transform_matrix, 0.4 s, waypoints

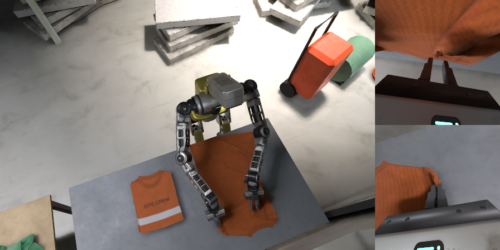R 718 -254 823, 64 0 -77, 0 -100 0, 4. L 703 -14 858, 69 -17 -70, 24 97 0, 24. Base. Camera 799 -421 2430, -44 13 -89, 35 94 -4
right matrix: 0.768 0.000 0.641 0.718 0.000 -1.000 0.000 -0.254 0.641 0.000 -0.768 0.823; gripper: 0.004
left matrix: -0.680 0.236 0.694 0.703 0.164 0.972 -0.169 -0.014 -0.715 -0.001 -0.699 0.858; gripper: 0.024
base: 0.000 0.000 0.000

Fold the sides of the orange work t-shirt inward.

right matrix: 0.768 0.000 0.641 0.718 0.000 -1.000 -0.001 -0.254 0.641 0.001 -0.768 0.823; gripper: 0.000
left matrix: -0.725 0.201 0.659 0.679 0.151 0.980 -0.133 0.016 -0.672 0.003 -0.740 0.898
